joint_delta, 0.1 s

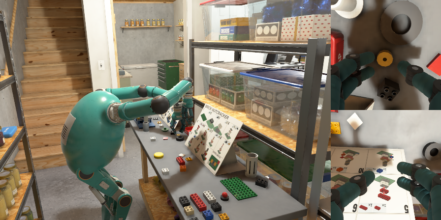R joints 113 103 -68 107 110 -100 -50, 442 -392 183, 0 1 -100, 12 99 1, 30, tips 0 -24 146, 12 23 147, -12 23 146. L joints 129 4 -88 48 -75 84 -112, 494 -193 43, 0 0 -100, -100 4 0, 31, tips 0 25 145, 12 -23 147, -12 -23 147. Torso joints 383. Base. Camera -397 -1631 683, 47 84 -27, 87 -49 -3

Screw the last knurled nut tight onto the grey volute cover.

Rt500500500i500500500m500500500 L487496493503492487504501t500500500i500500500m500500500 B500500500
